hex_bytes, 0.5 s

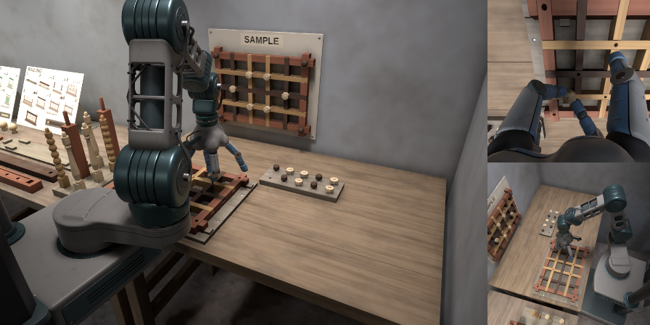R -108 522 880, 1 100 0, -30 0 96, 18, tips 0 -18 156, 98 0 155, 0 19 156, -98 0 156. Base. Camera 1410, -1 48 87, 100 3 0

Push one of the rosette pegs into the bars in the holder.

98E7CB889800800800FA28007A88407D480080E80087D87282780080E800800800
